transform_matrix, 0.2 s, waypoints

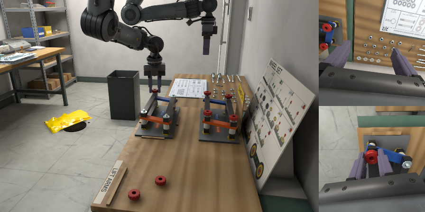R 70 80 894, 0 0 -100, 98 19 0, 29. L 292 262 1049, 0 0 -100, 0 100 0, 94. Base. Camera 298 -998 1267, -17 91 -38, 98 19 -1
right matrix: -0.187 0.982 -0.003 0.070 0.982 0.187 -0.001 0.080 0.000 -0.004 -1.000 0.894; gripper: 0.029
left matrix: -1.000 0.000 0.000 0.292 0.000 1.000 0.000 0.262 0.000 0.000 -1.000 1.049; gripper: 0.094
base: 0.000 0.000 0.000

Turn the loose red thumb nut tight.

right matrix: -0.151 0.988 -0.003 0.071 0.988 0.151 0.000 0.080 0.001 -0.003 -1.000 0.894; gripper: 0.020
